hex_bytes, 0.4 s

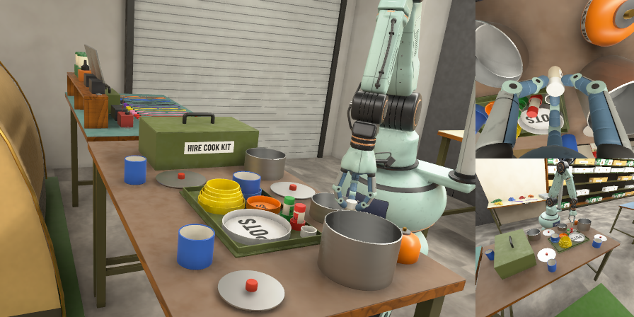R 335 387 1007, 0 100 -1, -26 -1 -97, 25, tips 0 -19 146, 18 10 146, -18 10 146. Base. Camera 490, 3 28 96, 100 -9 0

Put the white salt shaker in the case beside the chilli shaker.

48899B7448137EF9FCEEC800800800800800800800800800800800800
